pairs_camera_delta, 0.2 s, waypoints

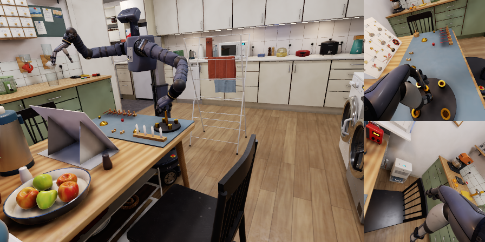R -865 -429 1539, 7 93 36, -84 25 -48, 96, tips 15 -12 123, 21 106 124, 4 106 125, -13 107 122, -28 104 102. L -101 -57 1308, 9 73 68, 100 -6 -7, 23, tips 15 -28 124, 24 -65 126, 7 -67 125, -10 -41 61, -22 -40 56. Base. Camera 1270, -7 -93 -35

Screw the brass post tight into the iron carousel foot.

R: position x=+0 y=+0 z=+0 rotation rx=+0.0 ry=+0.0 rz=+0.0 | L: position x=+2 y=+0 z=+1 rotation rx=-2.8 ry=-27.5 rz=-10.3 grip=-1 thumb thumb_x=+0 thumb_y=+0 thumb_z=+1 index index_x=+0 index_y=+0 index_z=+0 middle middle_x=+0 middle_y=+1 middle_z=+1 ring ring_x=+0 ring_y=+1 ring_z=+5 little little_x=+0 little_y=+0 little_z=+1
